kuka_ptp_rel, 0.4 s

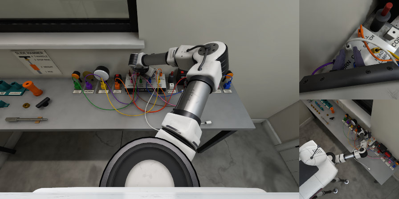R joints 36 103 -116 98 -117 72 -69, 853 -13 869, 45 -37 -81, -63 -77 0, 24. Torso joints 664. Base. Head 0 55. Camera 243 0 1444, 57 0 -82, 0 -100 0

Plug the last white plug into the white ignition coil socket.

PTP_REL {A1 1.69, A2 5.67, A3 7.17, A4 3.72, A5 12.48, A6 9.65, A7 7.23}
